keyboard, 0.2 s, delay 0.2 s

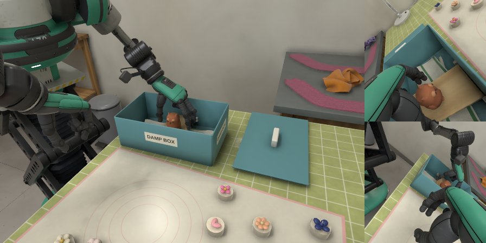R -250 297 417, 0 100 0, 39 0 92, 32, tips 15 23 124, 24 70 125, 6 70 125, -10 40 66, -21 39 59. L -45 397 632, 0 100 0, -92 0 39, 85, tips 14 2 125, 24 -97 126, 7 -98 125, -10 -41 59, -22 -40 53. Base. Camera 458, -3 53 84, 100 5 0

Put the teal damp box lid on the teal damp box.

L> d22 r33 s5 x35 thumb 0 -9 0 index 0 11 -1 middle 0 9 0
